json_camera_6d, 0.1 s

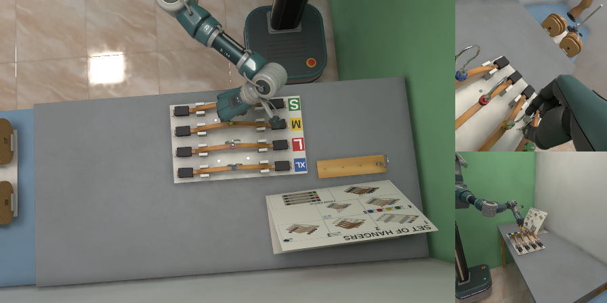R 12 -102 1171, 0 13 99, -94 34 -4, 4, tips 9 32 124, 16 59 125, 7 43 72, -10 41 64, -21 39 58. Base. Camera 2119, -1 -13 -99
{"arm": {"position": [0.012, -0.102, 1.171], "rotation": [0.340, 0.932, -0.125, -0.940, 0.338, -0.042], "gripper": 0.004, "thumb": [0.009, 0.032, 0.124], "index": [0.016, 0.059, 0.125], "middle": [0.007, 0.043, 0.072], "ring": [-0.010, 0.041, 0.064], "little": [-0.021, 0.039, 0.058]}, "base": [0.000, 0.000, 0.000]}

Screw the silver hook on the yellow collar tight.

{"arm": {"position": [0.012, -0.102, 1.171], "rotation": [0.336, 0.934, -0.123, -0.942, 0.334, -0.041], "gripper": 0.005, "thumb": [0.015, 0.033, 0.123], "index": [0.015, 0.062, 0.126], "middle": [0.007, 0.043, 0.073], "ring": [-0.010, 0.041, 0.065], "little": [-0.021, 0.039, 0.058]}, "base": [0.000, 0.000, 0.000]}
